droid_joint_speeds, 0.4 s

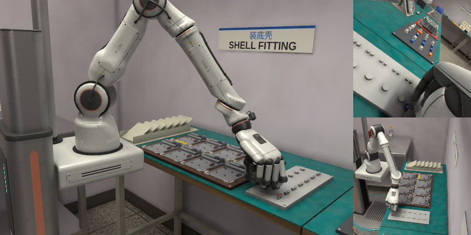R joints 39 25 121 -85 30 108, 445 -410 7, 0 0 -100, 11 -99 0, 10, tips 24 45 154, 25 89 157, 9 62 105, -14 57 94, -30 56 85. Torso joints 484. Base. Camera -341 -998 456, 58 78 -23, 81 -59 2

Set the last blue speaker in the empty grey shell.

[-0.02, 0.06, -0.03, -0.11, 0.01, 0.12, 0.95, 0.000, 0.000, -0.002, 0.001, -0.007, -0.001, 0.000, 0.000, 0.000, 0.000, 0.002, 0.000, 0.000, 0.000, 0.000, 0.000, 0.000, 0.000, 0.000]
